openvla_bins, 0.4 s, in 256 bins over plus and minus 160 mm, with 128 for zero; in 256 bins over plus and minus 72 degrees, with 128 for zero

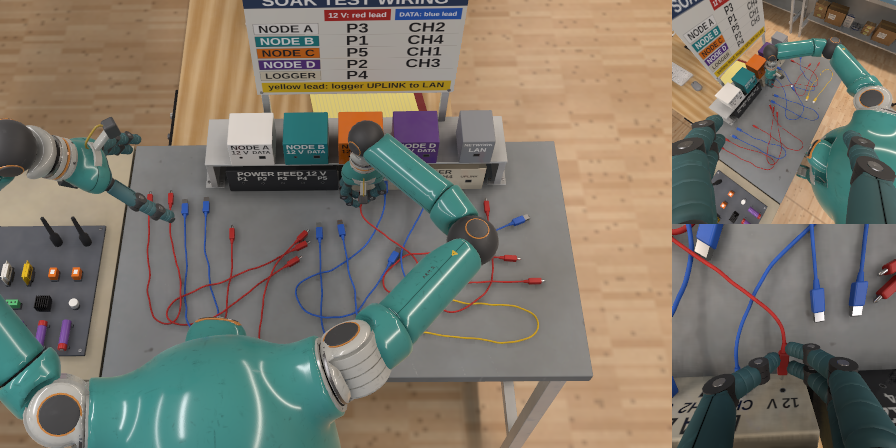R 55 -58 1796, -2 47 88, -100 2 -3, 5, tips 0 -12 145, 12 10 146, -12 10 146. L -288 -69 1225, 57 12 81, 48 75 -45, 126, tips 0 75 145, 12 -74 147, -12 -74 147. Base. Camera 2433, -2 -50 -86

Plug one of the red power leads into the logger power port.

129 120 134 128 123 121 0 128 128 128 128 128 128 128 128 128 128 128 128 128 128 128 255 128 128 128 128 128 128 128 128 128 128 128 128
